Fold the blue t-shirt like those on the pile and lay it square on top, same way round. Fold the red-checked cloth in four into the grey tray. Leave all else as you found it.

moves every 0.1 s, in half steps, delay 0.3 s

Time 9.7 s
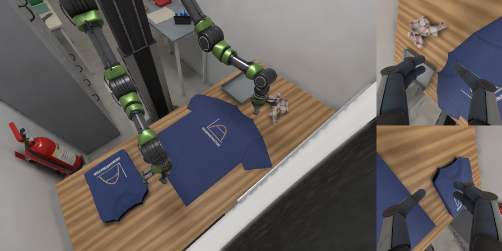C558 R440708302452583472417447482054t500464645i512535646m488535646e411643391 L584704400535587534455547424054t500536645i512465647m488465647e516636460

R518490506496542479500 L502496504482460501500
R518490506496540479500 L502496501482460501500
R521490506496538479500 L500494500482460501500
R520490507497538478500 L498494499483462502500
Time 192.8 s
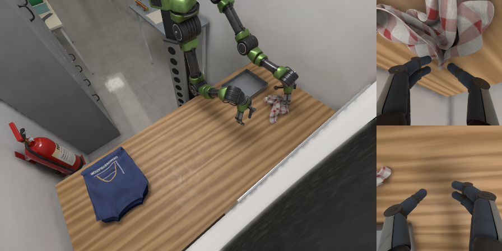C558 R566728394520594473419501442049t500467645i512532647m488532647e498721459 L649749440523594475541514590031t500525645i512477647m488476646e581685510

hold
L499504503
hold
hold
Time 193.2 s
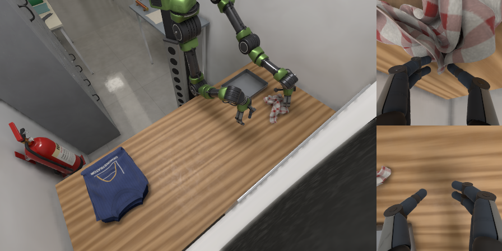C558 R566728394520594473419501442049t500467645i512532647m488532647e497721459 L650753439523594475541514590031t500525645i512477647m488476646e582681508

hold
L498498505t500496500i500505500m500504500
L497500506
Lt500496500i500505500
L495500507t500496501i500505500m500504501
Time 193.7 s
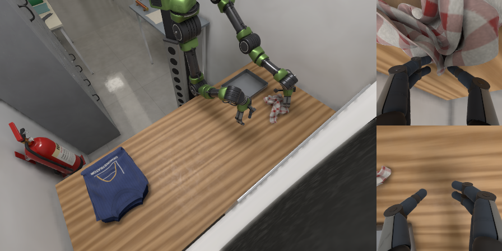C558 R566728394520594473419501442049t500467645i512532647m488532647e497721459 L650754439523594475541514590031t500524645i512477647m488476646e583680508

Lt500496501i500505500m500504501
Lt500495500i500505500m500504500
Lt500494500i500505500m500506500
L500498504t500494500i500505500m500506500
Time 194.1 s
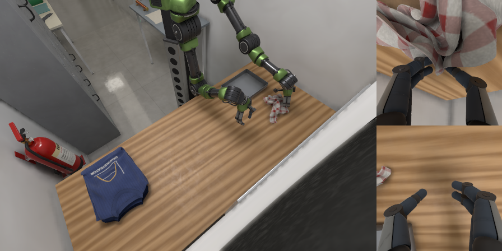C558 R566728394520594473419501442049t500467645i512532647m488532647e497721459 L650755440523594475541514590020t500519646i512483647m488481647e582681508

Lt500494500i500505500m500505500
Lt500494500i500506500m500506500
Lt500494500i500506500m500506500
Lt500494500i500506500m500506500
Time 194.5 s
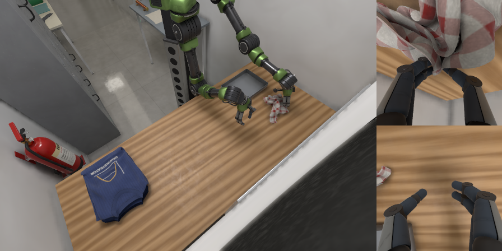C558 R566728394520594473419501442049t500467645i512532647m488532647e497721459 L649755440523594475541514590007t500513646i512489647m488487647e582682508

Lt500494499i500506499m500506499
Lt500494499i500507499m500506500
Lt500497499m500507500
Lt500486493i500512494m500510495
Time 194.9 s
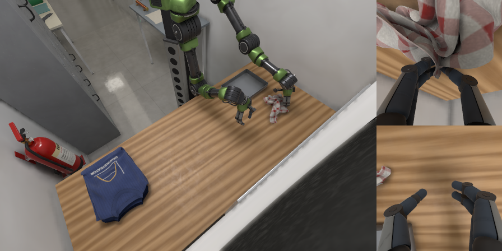C558 R566728394520594473419501442049t500467645i512532647m488532647e497721459 L650755440523594475541514590000t500507647i512493648m488493647e582682508

Lt500474485i500521489m500519489
Lt500466478i500527484m500525485
hold
hold
Lt500469479m500523486
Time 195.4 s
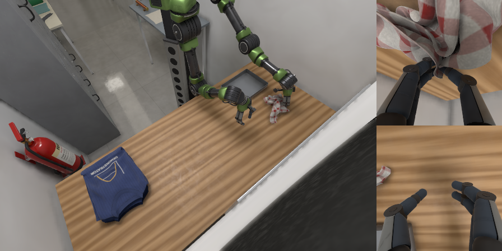C558 R566728394520594473419501442049t500467645i512532647m488532647e497721459 L650755440523594475541514590000t500505646i512495648m488496647e582682508

L499488503497498499500
L496474502492496498500
L496458502486492496500
L495446503484488495500
L494438501481486495500
L493434499478484494500
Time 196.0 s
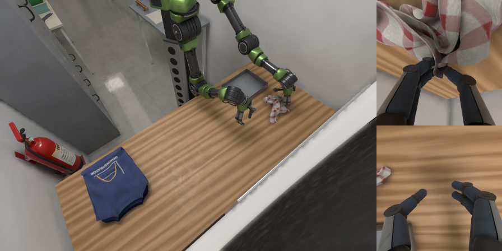C558 R566728394520594473419501442049t500467645i512532647m488532647e497721459 L650753439524593473539516590000t500505646i512495648m488497647e582683509

L492430498474482494500
L492428498472480495500
L490428499471478498500
L490430499471478498500
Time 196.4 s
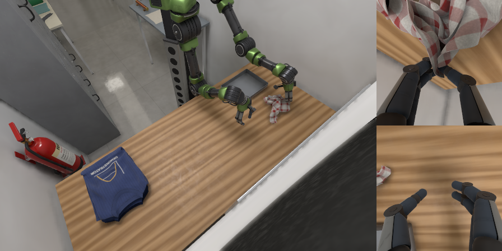C558 R566728394520594473419501442049t500467645i512532647m488532647e497721459 L649743439529589465533525591000t500504646i512495648m488497646e578690514

L489432497471478498500
L489434497471480498500
L488438495472480499500
L488442495472480499500
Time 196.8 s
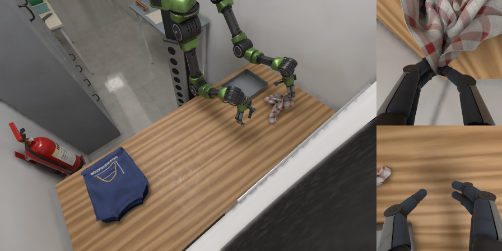C558 R566728394520594473419501442049t500467645i512532647m488532647e498721459 L648731438536582455522539589000t500504646i512495648m488497646e576695517

L488448495473480501500
L489452497475482500500
L489458497477484499500
L489466497481486499500
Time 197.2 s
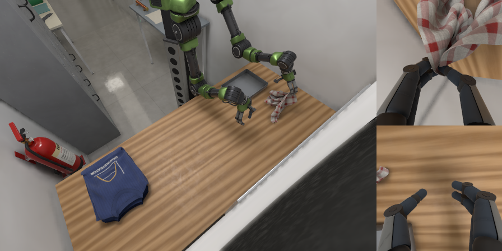C558 R566728394520594473419501442049t500467645i512532647m488532647e498721459 L646721437542574447513553584000t500504646i512495648m488498646e575697519

L492476498486490499500
L496484500
hold
L499496503
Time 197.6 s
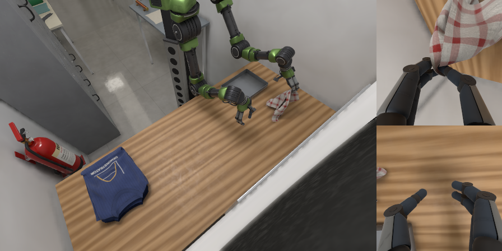C558 R566728394520594473419501442049t500467645i512532647m488532647e498721459 L644715435547567443505563578000t500504646i512495648m488498646e573699520

hold
hold
hold
hold
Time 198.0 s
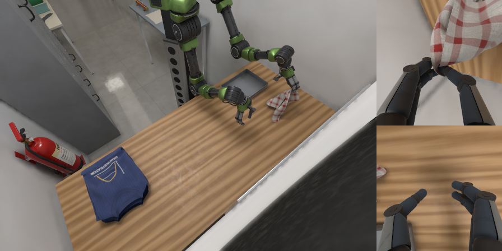C558 R566728394520594473419501442049t500467645i512532647m488532647e498721459 L644713435548565442504565576000t500504646i512495648m488498646e573699521

hold
hold
hold
hold
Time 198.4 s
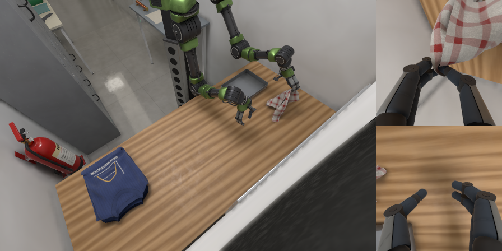C558 R566728394520594473419501442049t500467645i512532647m488532647e498721459 L644713435548565442504565576000t500504646i512495648m488498646e573699521

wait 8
L497486504494496501500
L498474505488494500500
L501462506482490501500
L501454506478488501500
L502448508476488502500
L502444508473486501500
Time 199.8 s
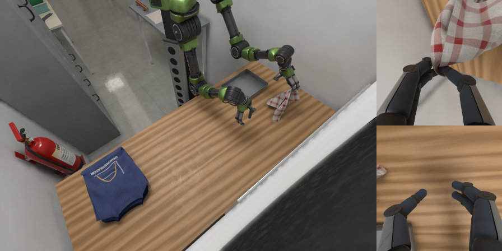C558 R566728394520594473419501442049t500467645i512532647m488532647e498721459 L644712435549564441503566575000t500504646i512495648m488498646e573700521

L502438508470486500500
L499436507469484501500
L500432509469484501500
L500430509467484502500
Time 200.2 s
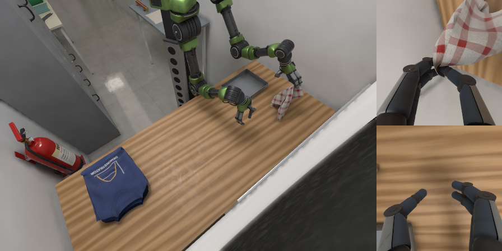C558 R566728394520594473419501442049t500467645i512532647m488532647e498721459 L645704436553557437498575566000t500504646i512495648m488498646e573701522

L502430508467484502500
L502430508466482501500m500521488
L502430508466482501500
L502432508467482502500
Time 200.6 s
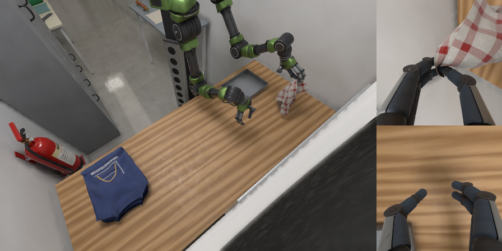C558 R566728394520594473419501442049t500467645i512532647m488532647e498721459 L645693437558546433492586551000t500504646i512495648m488498645e573701524

L501434506469484501500
L501436506470486500500
L499440507472486499500
L499446507473488501500
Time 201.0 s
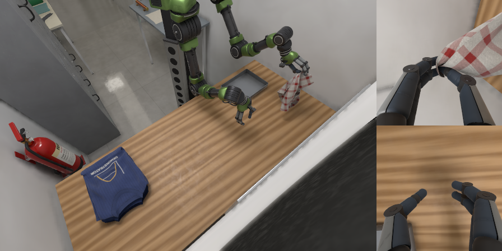C558 R566728394520594473419501442049t500467645i512532647m488532647e498721459 L646682437565533432487593533000t500504646i512495648m488499645e573702524

L501452506478488501500
L501460506480490502500
L500472504487494501500
hold
